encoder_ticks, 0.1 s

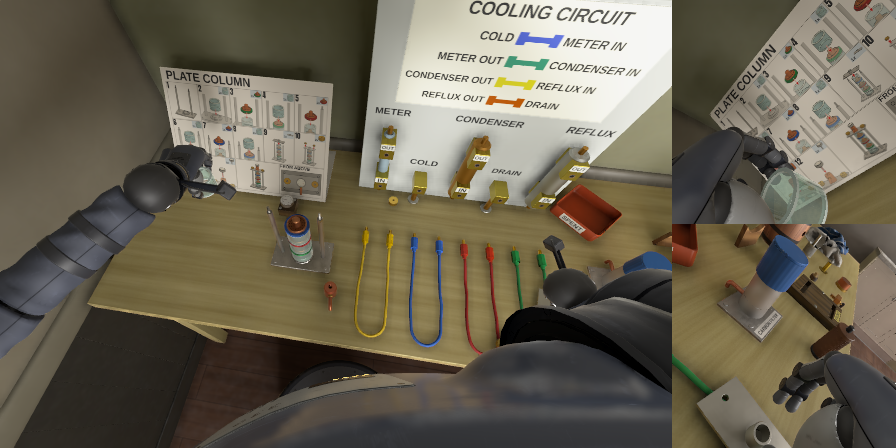R joints -49 36 18 113 2 -85 116, 150 -553 61, -2 -5 -100, -31 -95 5, 38, tips 15 20 124, 24 73 125, 6 73 125, -10 40 66, -21 39 59. L joints 43 38 -61 103 13 -62 44, 605 154 216, 27 12 -95, -93 28 -23, 49, tips 15 -14 124, 24 -77 125, 6 -78 125, -10 -42 56, -22 -41 51. Torso joints 858. Base. Head -15 60. Camera 115 -18 753, 49 -13 -86, -27 -96 0
1493,2462,2254,3330,2072,1076,3370,38,15,20,124,24,73,125,6,73,125,-10,40,66,-21,39,59,2542,2482,1357,3221,2200,1339,2550,49,15,-14,124,24,-77,125,6,-78,125,-10,-42,56,-22,-41,51,858,0,0,2048,1873,2726

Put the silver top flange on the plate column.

1493,2461,2254,3330,2072,1076,3370,38,15,20,124,23,73,125,6,73,125,-10,40,66,-21,39,59,2545,2437,1355,3299,2168,1214,2580,34,17,-36,120,23,-67,124,6,-67,122,-11,-42,56,-21,-40,52,858,0,0,2048,1872,2725
